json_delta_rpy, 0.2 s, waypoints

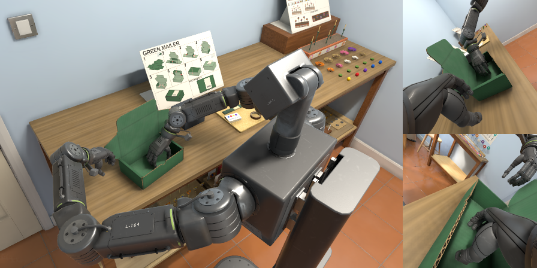R 524 -25 816, 0 -5 -100, 12 99 -5, 52, tips 13 7 105, 18 72 105, 4 72 105, -10 72 102, -23 75 92. L 559 194 922, -1 -16 -99, -28 95 -15, 36, tips 12 -14 104, 17 -63 105, 4 -63 105, -11 -64 103, -23 -66 92. Base. Camera -147 551 1770, 47 -57 -67, -74 -67 5

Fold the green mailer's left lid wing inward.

{"right": {"position": {"x": -0.7, "y": -1.6, "z": -6.0}, "rotation": {"roll": -0.8, "pitch": 0.4, "yaw": 0.2}, "grip": 0.68, "thumb": {"thumb_x": 0.1, "thumb_y": 0.1, "thumb_z": 0.0}, "index": {"index_x": 1.0, "index_y": 2.2, "index_z": 0.2}, "middle": {"middle_x": -0.6, "middle_y": 2.6, "middle_z": 1.5}, "ring": {"ring_x": 0.0, "ring_y": 0.2, "ring_z": 0.0}, "little": {"little_x": -0.1, "little_y": -0.3, "little_z": -0.3}}, "left": {"position": {"x": 59.0, "y": 10.0, "z": 5.4}, "rotation": {"roll": -2.5, "pitch": 4.2, "yaw": 6.8}, "thumb": {"thumb_x": -0.2, "thumb_y": 0.0, "thumb_z": -0.1}, "index": {"index_x": 0.0, "index_y": -0.1, "index_z": 0.0}, "middle": {"middle_x": 0.0, "middle_y": -0.1, "middle_z": 0.0}, "ring": {"ring_x": 0.0, "ring_y": -0.2, "ring_z": 0.0}, "little": {"little_x": 0.3, "little_y": -0.8, "little_z": -0.6}}, "base": {"forward": 0.4, "left": -1.1, "turn_left": 0.0}}
